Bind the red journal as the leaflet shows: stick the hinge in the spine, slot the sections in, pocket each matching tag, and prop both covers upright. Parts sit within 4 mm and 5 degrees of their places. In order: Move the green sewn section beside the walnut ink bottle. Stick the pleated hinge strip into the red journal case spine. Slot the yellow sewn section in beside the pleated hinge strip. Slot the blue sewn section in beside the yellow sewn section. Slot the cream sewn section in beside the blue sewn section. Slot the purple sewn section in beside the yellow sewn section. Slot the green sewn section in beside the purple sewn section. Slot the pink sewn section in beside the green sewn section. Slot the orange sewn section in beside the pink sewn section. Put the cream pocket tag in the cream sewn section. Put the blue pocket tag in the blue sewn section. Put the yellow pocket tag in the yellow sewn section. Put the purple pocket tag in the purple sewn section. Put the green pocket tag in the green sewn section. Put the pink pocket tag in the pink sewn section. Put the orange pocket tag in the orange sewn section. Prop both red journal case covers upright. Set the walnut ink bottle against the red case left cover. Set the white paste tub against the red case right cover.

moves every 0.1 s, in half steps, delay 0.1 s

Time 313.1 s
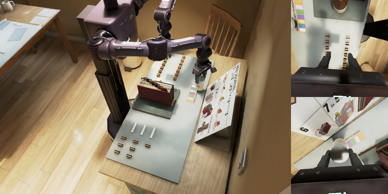C553 R558765481500600499421500438053e494673452 L507751523500600499407500538051e533651585

R496374500e484408513
R496372500e479406524
R494374499500498500500e476416526
R483386495500488500500e469422517
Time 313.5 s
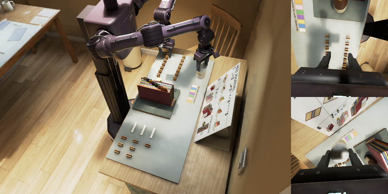C553 R558738481500600500421500438053e490654452 L507751523500600499407500538051e533651585

R467404486500476500500e461426500
R443430475500460500500e452436470
R421452466500444500500e443446445
R401474457502428501500e432454429
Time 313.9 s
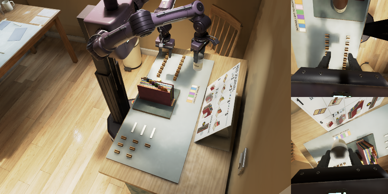C553 R549719478500600499439500421053e481637450 L507751523500600499407500538051e533651585

R388490452501416503500e426468420
R382498451499410502500
R381498453500408500500
R379498452499408502500
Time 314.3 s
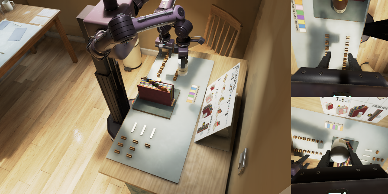C553 R525717467500600499499499400053e463628433 L507751523500600500407500538051e533651585

R381498453499410502500
R381500453499410502500e400512439
R384504452499410502500e400528439
R398518458501420503500e416538446
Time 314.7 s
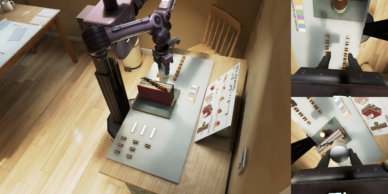C553 R499717457501600499564499423053e440627418 L507751523500600499407500538051e533651585

R417534466501434503500e440554448
R439558476499452502500
R461582485498470499500
R479604493500484500500
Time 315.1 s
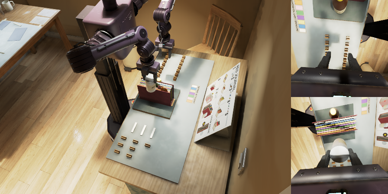C553 R483725450500600500590500456053e425638407 L507751523500600500407500538051e533651585

R492616499e550564474
R499622502e561574474
R499620502e554582480
R497596501e536582483
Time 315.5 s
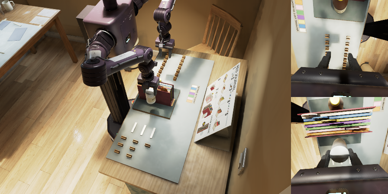C553 R481754449500600500593500463053e433652401 L507751523500600500407500538051e533651585

R497566501e520568489
R497534501e509538495
hold
R498498504
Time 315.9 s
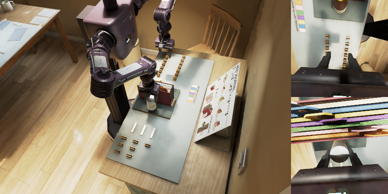C553 R480767448500600500593500462053e438665398 L507751523500600500407500538051e533651585

hold
hold
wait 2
R499496502
hold
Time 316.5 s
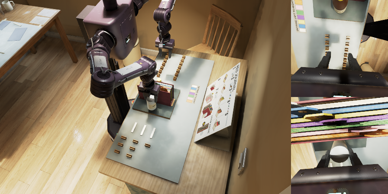C553 R481767449500600500593500462053e438666398 L507751523500600500407500538051e533651585

hold
R499498502
hold
R498498504
R499500506
R502502510
R504506515
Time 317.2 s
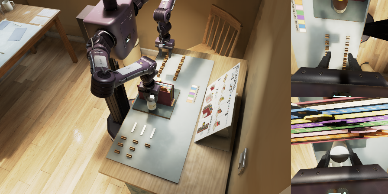C553 R481767449500600500593500462053e439666398 L507751523500600500407500538051e533651585

R505508519
R505510519498500499500
R504510515
R501508507e512512503
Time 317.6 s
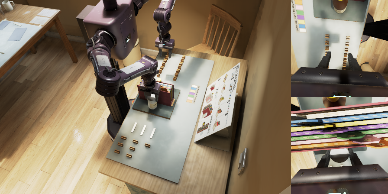C553 R482769452500600500593500462053e444666399 L507751523500600500407500538051e533651585

R499506502e503518499
R497506501e499518497
Re499512497
hold
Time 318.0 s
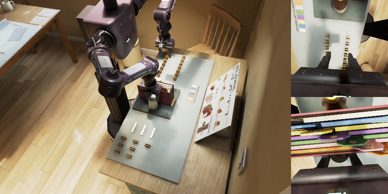C553 R483772453500600499593499462053e445669399 L507751523500600500407500538051e533651585

hold
hold
hold
R499502502500500500525
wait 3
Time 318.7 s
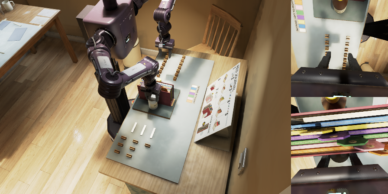C553 R482772453500600500593499462053e445670399 L507751523500600500407500538051e533651585

hold
hold
R497498501
hold
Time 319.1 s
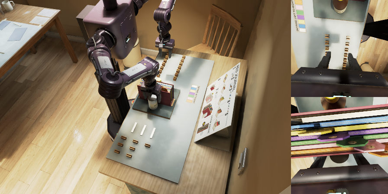C553 R483772453500600500593500462078e445670399 L507751523500600500407500538051e533651585

R497490501
R499474502
R501456494
R501438477
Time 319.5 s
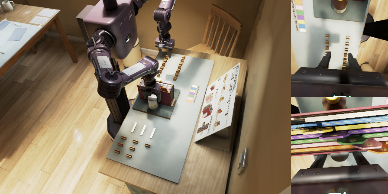C553 R482769453500600500593499462078e444669399 L507751523500600500407500538051e533651585

R503426453
R505424428
R507426414e427478497
R508426410499500502500e442472503
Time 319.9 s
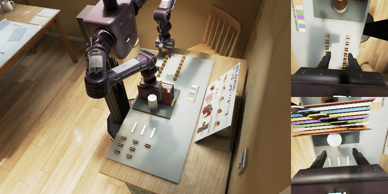C553 R484754443501600500593499462078e430665396 L507751523500600500407500538051e533651585

R507434423e459480504
R505450443e476480505
R504470467e491480505
R501486487
